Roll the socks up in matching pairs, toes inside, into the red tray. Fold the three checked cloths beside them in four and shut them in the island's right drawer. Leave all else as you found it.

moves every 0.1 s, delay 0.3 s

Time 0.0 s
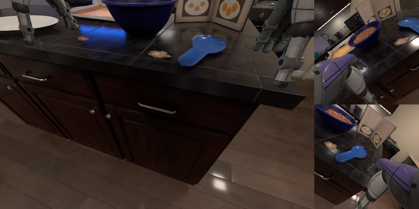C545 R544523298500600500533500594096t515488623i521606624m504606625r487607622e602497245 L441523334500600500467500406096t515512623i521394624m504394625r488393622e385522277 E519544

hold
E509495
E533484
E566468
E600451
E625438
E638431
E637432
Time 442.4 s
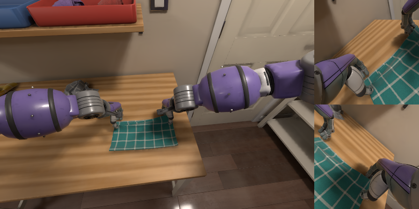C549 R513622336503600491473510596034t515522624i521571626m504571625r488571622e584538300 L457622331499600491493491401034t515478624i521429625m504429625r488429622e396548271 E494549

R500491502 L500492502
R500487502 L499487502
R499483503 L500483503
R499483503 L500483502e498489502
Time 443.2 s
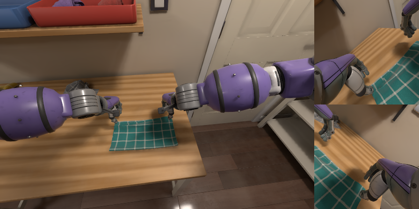C549 R512613339500600499473501596034t515523624i521571625m504572625r488571621e587534299 L457613334500600499493500400033t515478624i521429625m504429625r488429622e393544269 E494549

R500500500
hold
hold
hold
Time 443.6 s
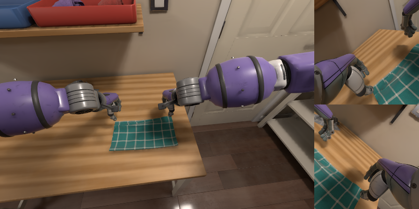C549 R512611339500600500473500596034t515523624i521571625m504572625r488571621e587533299 L457611334500600500493500400033t515478624i521429625m504429625r488429622e393543269 E494549

R510499499500498500500 L501500497501508500500t500498500i500499501m500501500r500501500
R520498498500496500500 L501500494501516500500t500494499i500502500m500502499
R525497498500495500500 L501501492500519500500t500498500i500501500m500501500r500501500
R525496498500495500500 L502501492500519500500i500502500
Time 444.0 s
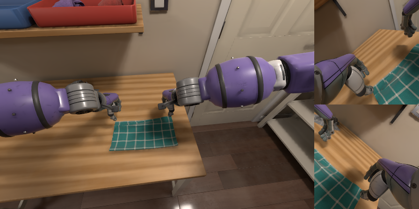C549 R514611339500600499472501596034t515523624i521571625m504572625r488571621e588532298 L457611334500600500489500401033t515477624i521429625m504429625r488429622e393543268 E494549

R524496498500495500500e522493484 L501502493500519500500
R524497498500495500500e520492484 L501502492499519500500t500501500
R524498498500495500500e520494483 L501501492499519500500
R524497498500496500500e518496483 L502501492500519500500
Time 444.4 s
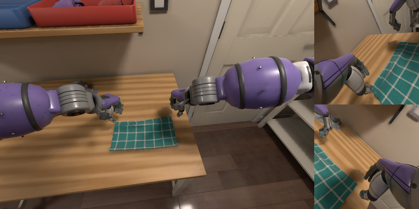C549 R524609338500600500465500594034t515523624i521571625m504572625r488571621e598530291 L457612331500600500462500408030t515475624i521431625m504430625r488430622e390541265 E494549

R524497498500496500500e517495483 L502502493500519500500
R524497498500495500500 L501502493500519500500
R525498497500495500500 L501504492500520499500e500490502
R525498497500495500500e518504477 L502505492500519499500e501493503
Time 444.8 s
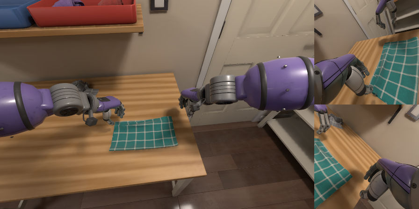C549 R534608337500600500459500591034t515523624i521571625m504572625r488571621e606528284 L458612327499600500438500421030t515476624i521431626m504430625r488430622e389538264 E494549

R526497497500495500500 L502506492500519500500
R526498497499496500500 L502507492500519500500
R525498497500496500500 L502507492500520500500
R525498497500495500500e513505478 L502506492500520500500
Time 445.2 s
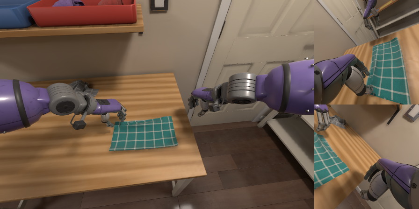C549 R544607336500600500452500588034t515523624i521571625m504572625r488571621e613528275 L459614324500600500419500441030t515476624i521431626m504430625r488430622e389536265 E494549

R526497496500495500500e512504478 L502506491500519499500
R526497496500495500500 L502506492500519499500
R525497497500495500500 L502507492500519500500
R524499497499496500500 L502507492500519500500
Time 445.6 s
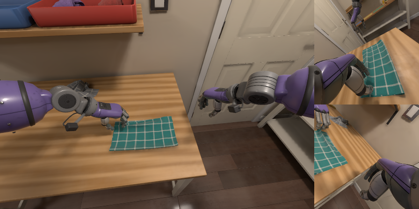C549 R555606334500600500447500585034t515523624i521571625m504572625r488571621e619529266 L460617321501600500406501466030t515476624i521431626m504430625r488430622e390539266 E494549

R515499498500497500500 L501504495500512499500
hold
hold
hold
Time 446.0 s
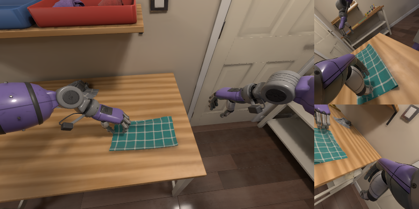C549 R564605333500600500442500581034t515523624i521571625m504572625r488571621e622530260 L460619318502600500401502490030t515476624i521431626m504430625r488430622e391543267 E494549

hold
hold
R500500500 L501505500
L501511500500500501500
L501515500
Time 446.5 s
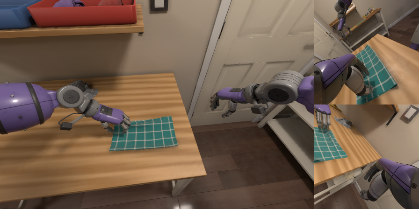C549 R564605333500600500441500581034t515523624i521571625m504572625r488571621e622530259 L460619318502600500401502490030t515476624i521431626m504430625r488430622e391543267 E494549

L501514500e503504503
L501513500e503504503
L500511500e503504503
L500507500
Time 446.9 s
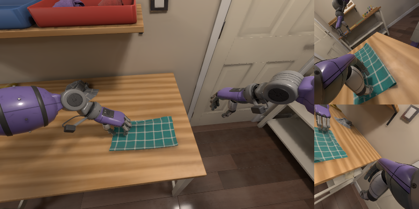C549 R564605333500600500441500581034t515523624i521571625m504572625r488571621e622530259 L461624318501600500400501490030t515476624i521431626m504430625r488430622e393545268 E494549

L500503500
hold
hold
Lt500496500i500505500m500505500r500505500
L502502500
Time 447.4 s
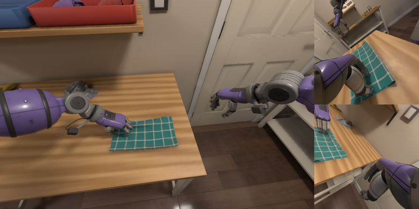C549 R564605333500600500441500581034t515523624i521571625m504572625r488571621e622530259 L461627318501600500401501490030t515476624i521431625m504430625r488430622e393546269 E494549

Lt500496500i500506500m500505500r500505500
L503503500t500496500i500506500m500505500r500505500
L503503500t500496500i500506500m500505500r500505500
L503503499t500495500i500506500m500505500r500506500
L502503499t500495500i500507500m500505500r500506500
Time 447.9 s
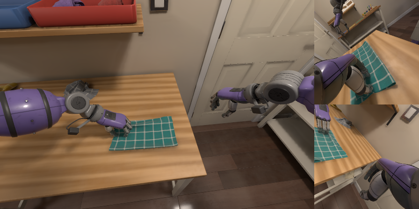C549 R564605333500600500441500581034t515523624i521571625m504572625r488571621e622530259 L462627318501600500401501490021t515473624i521438626m504437626r488436622e394546269 E494549

L502503499t500494500i500507500m500505500r500506500
L503503500t500493500i500508499m500506500r500506500
Lt501497499i500509498m500506500r500506500
Lm500506500r500506500
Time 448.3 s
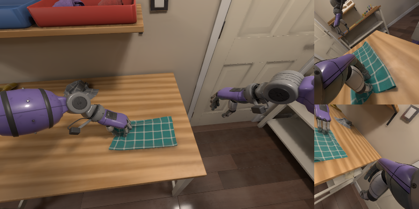C549 R564605333500600500441500581034t515523624i521571625m504572625r488571621e622530259 L463626318501600500401501490013t514471625i521444627m504443626r488444622e394546270 E494549

Lt501499499m500506500r500506499
L500503499t501491498i500503499m500501499
Lt502480495i499508497m500503498
Lt503470489i498513494m501505496
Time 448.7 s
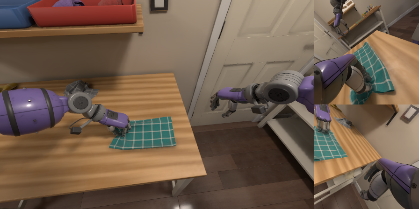C549 R564605333500600500441500581034t515523624i521571625m504572625r488571621e622530259 L463626318501600500401501490004t515471625i521452625m504451626r488451622e394546270 E494549

Lt503469487i498516492m501507496
Lt503469487m501508496
hold
hold
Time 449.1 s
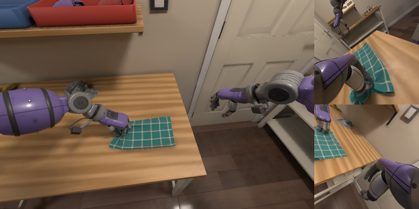C549 R564605333500600500441500581034t515523624i521571625m504572625r488571621e622530259 L463626318501600500401501490000t515467624i522452625m505451625r488453621e394546270 E494549

L500498499500500501500
L501493499500500502500
L502488500500500503500
L503486501499500504500
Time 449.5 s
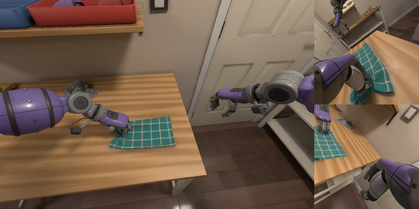C549 R564605333500600500441500581034t515523624i521571625m504572625r488571621e622530259 L463626318501600500400501490000t515466624i520451625m506452625r488453621e394546270 E494549

L504487500499500504500
L504489501500500503500
L505491500500500503500
L505491501499500503500
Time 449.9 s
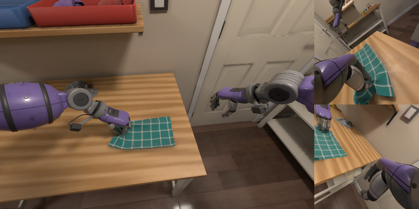C549 R564605333500600500441500581034t515523624i521571625m504572625r488571621e622530259 L464621318496600499401495490000t514465624i520451625m506451625r488453621e395542271 E494549

L505491500499500503500
L504491501500500503500e504489506
L502494500
hold
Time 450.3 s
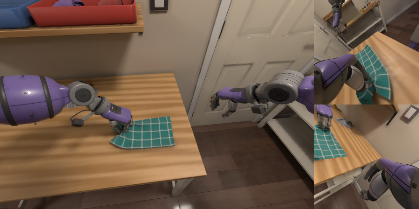C549 R564605333500600500441500581034t515523624i521571625m504572625r488571621e622530259 L466617318491600499401491490000t514465624i520451625m506451625r488453621e396539273 E494549

hold
hold
hold
hold
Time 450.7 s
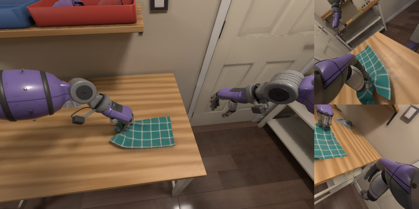C549 R564605333500600500441500581034t515523624i521571625m504572625r488571621e622530259 L467616318490599499401490490000t514465624i520451625m506451625r488453621e397536274 E494549

L505496500499500504500
L508492501499500508500
L511489501499500510500
L510490501499500510500
L510489501499500510500
L509490501499500510500
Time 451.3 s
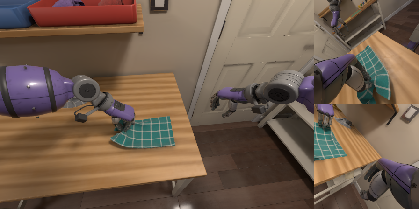C549 R564605333500600500442500581034t515523624i521571625m504572625r488571621e622530259 L468613318483598498402483490000t514465624i520451625m506451625r488453621e400533278 E494549

L510492501499500509500
L511494502499500508500
L512495501499500508500
L512495501500500508500
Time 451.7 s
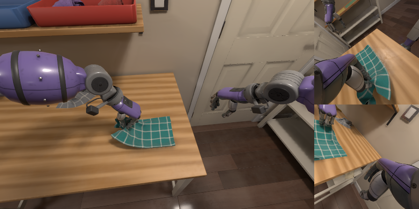C549 R564605333500600500441500581034t515523624i521571625m504572625r488571621e622530259 L472609319469595497405469490000t514465624i520451625m506451625r488453621e407528284 E494549

L512496501500500508500e523489512
L512496501499500508500
L512495501499500508500
L512496501499500508500
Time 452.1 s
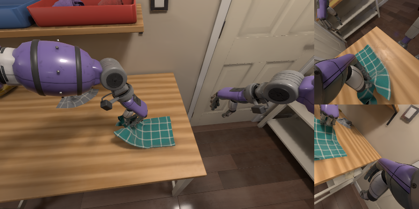C549 R564605333500600500441500581034t515523624i521571625m504572625r488571621e622530259 L476607319458591496410458491000t514465624i520451625m506451625r488453621e416524289 E494549

L512496501499501508500
L511496501499500508500
L507498501500500505500
hold
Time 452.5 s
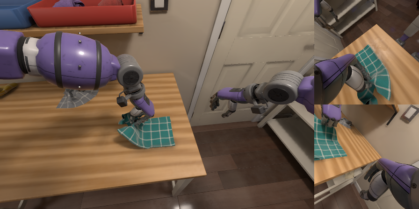C549 R564605333500600500441500581034t515523624i521571625m504572625r488571621e622530260 L481605320448585494415448491000t514465624i520451625m506451625r488453621e426522294 E494549

L500500500
hold
hold
L506501501499500503500
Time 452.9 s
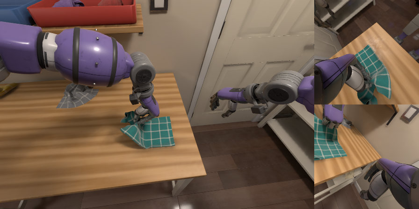C549 R564605333500600500441500581034t515523624i521571625m504572625r488571621e622530260 L483604320443582494419442492000t514465624i520451625m506451625r488453621e430521295 E494549

L512502501499500506500
L515503501499500508500
L515503502500500508500
L514503502500500508500
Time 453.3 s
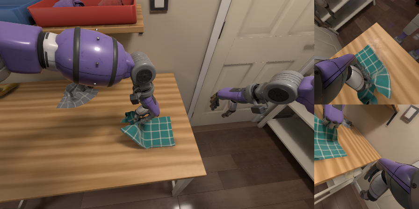C549 R564605333500600500442500581034t515523624i521571625m504572625r488571621e622530260 L485604320441580494420440492000t514465624i520451625m506451625r488453621e434522296 E494549

L514503501499500508500
L514503501499500508500
L514504501500501508500
L513505501500501507500
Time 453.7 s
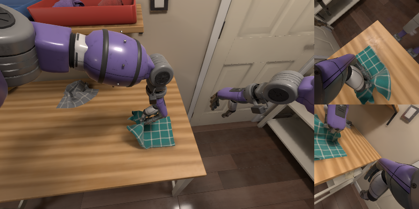C549 R564605333500600500441500581034t515523624i521571625m504572625r488571621e622530260 L490605321432573493428431492000t514465624i520451625m506451625r488453621e446523298 E494549

L512506501500500506500
L512507501500500505500
L512507501499500506500e522515499
L511507502499500506500e520518498
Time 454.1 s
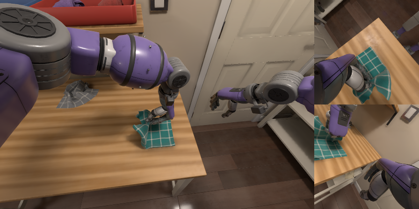C549 R564605333500600500441500581034t515523624i521571625m504572625r488571621e622530260 L495607321424565493435424494000t514465624i520451625m506451625r488453621e457526299 E494549

L511507501500500506500e519517497
L511506502500500505500e520514496
L512507501500500505500e522516495
Re500503499 L512507501500501506500e523516493
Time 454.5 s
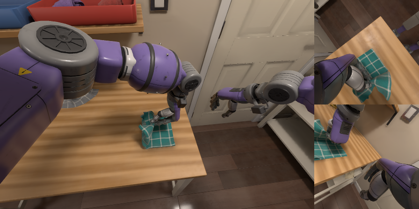C549 R564605333500600500441500581034t515523624i521571625m504572625r488571621e622530259 L500609322419558491442419494000t514465624i520451625m506451625r488453621e465532298 E494549

L511507500500501506500e523516493
L506504500
L502501500500500501500
hold
